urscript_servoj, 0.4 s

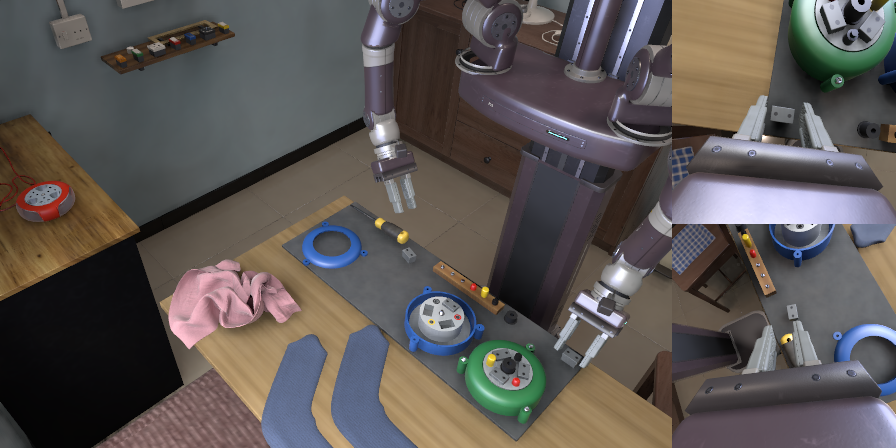R joints 26 33 68 83 84 37 -6, 323 -167 128, 16 59 -79, 97 -26 0, 27. L joints 40 52 70 77 152 49 -16, 331 311 42, 56 0 -83, 0 -100 0, 46. Torso joints 867. Base. Camera 1125 474 976, -50 -55 -67, -74 67 0
servoj([0.4520, 0.5833, 1.1837, 1.4442, 1.4677, 0.6499, -0.1086]) # right
rq_move(183) # right
servoj([0.6943, 0.9061, 1.2132, 1.3439, 2.6554, 0.8609, -0.2705]) # left
rq_move(130) # left
set_torso([0.867])
set_base([0.000, 0.000, 0.0000])

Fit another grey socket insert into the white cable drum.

servoj([0.4503, 0.5887, 1.1752, 1.4501, 1.4726, 0.6494, -0.1127]) # right
servoj([0.6962, 0.7793, 1.4418, 1.1516, 2.6129, 0.7812, -0.2109]) # left
